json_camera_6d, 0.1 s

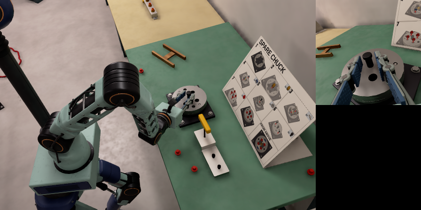R 122 -35 1259, 53 -49 69, 85 33 -42, 32. Base. Camera 1015, -12 -66 -75
{"arm": {"position": [0.122, -0.035, 1.259], "rotation": [0.018, -0.807, -0.590, 0.847, 0.326, -0.420], "gripper": 0.032}, "base": [0.000, 0.000, 0.000]}

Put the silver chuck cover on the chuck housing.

{"arm": {"position": [0.117, -0.063, 1.228], "rotation": [0.034, -0.832, -0.553, 0.853, 0.313, -0.418], "gripper": 0.032}, "base": [0.000, 0.000, 0.000]}
